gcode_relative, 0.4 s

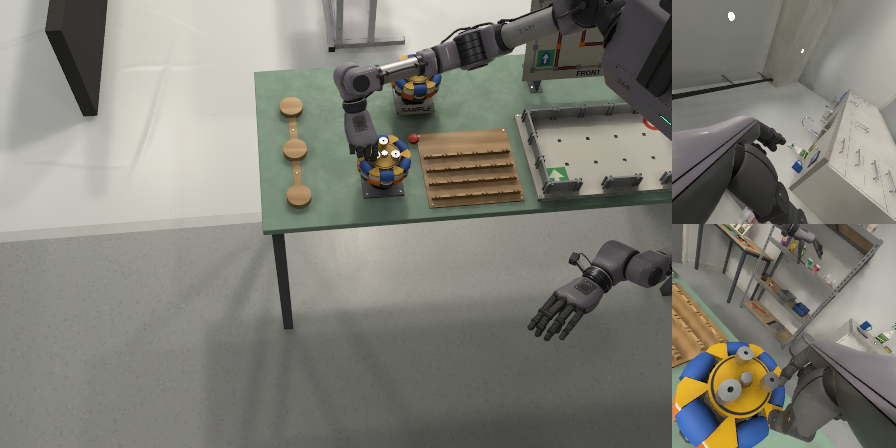R 461 -470 955, 0 0 -100, 27 96 0, 17, tips 15 25 124, 23 71 126, 5 44 74, -11 40 66, -27 37 59. L 485 216 1096, 72 25 -65, -69 13 -71, 96, tips 15 12 123, 26 -105 124, 5 -106 125, -16 -106 122, -40 -102 103. Base. Camera 1226 439 2556, -30 -41 -86, -82 58 1

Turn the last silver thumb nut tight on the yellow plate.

T1 G91 G1 X-11.6 Y22.8 Z-1.0 A0.0 B0.0 C0.0 S15.3
T1 M100 (index) 0.0 1.2 0.1
M100 (base) 0.2 -0.3 0.0
